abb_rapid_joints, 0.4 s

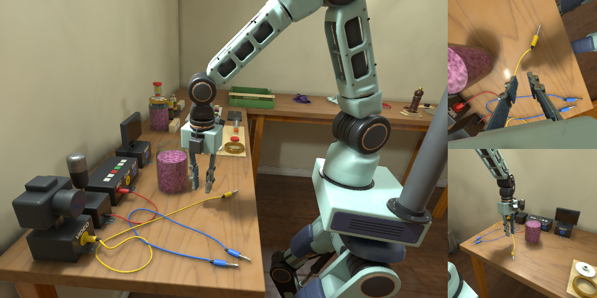R joints -25 21 -10 116 0 44 111, 437 98 87, 0 -7 -100, -99 10 -1, 28. Torso joints 377. Base. Camera 278 697 489, 15 -89 -42, -98 -19 6
MoveAbsJ [-24.9,20.9,-10.4,116.0,0.0,44.5,110.8], vmax, fine, tool0;
g_MoveTo 27.8;
Set_torso [377.0];
Set_base [0.0,0.0,0.0];

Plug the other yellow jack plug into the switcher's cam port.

MoveAbsJ [-22.1,15.1,-16.3,126.9,5.6,39.5,123.3], vmax, fine, tool0;
